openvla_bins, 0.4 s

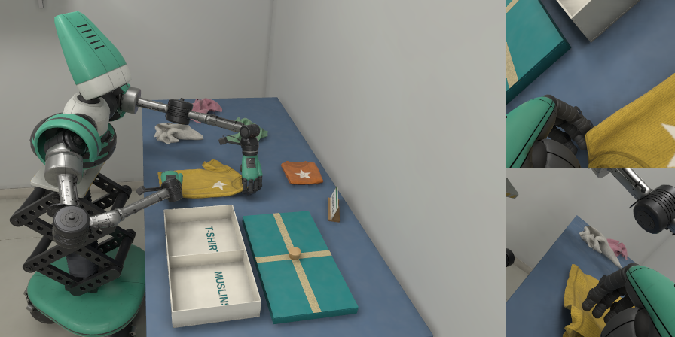R -317 83 1661, -14 52 84, -14 -85 51, 32, tips 15 23 124, 21 70 126, 4 70 126, -13 69 122, -28 70 109. L -32 70 1730, -12 66 74, -16 -75 64, 31, tips 15 -24 124, 21 -70 125, 4 -69 125, -12 -69 121, -28 -71 109. Base. Camera 990, 7 -85 -52

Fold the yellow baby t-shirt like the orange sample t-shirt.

129 127 127 128 128 128 79 128 128 128 128 128 128 128 128 128 128 128 128 128 128 128 128 126 127 128 128 128 80 128 128 128 128 129 128 128 128 128 128 128 128 128 128 128 128 128 128
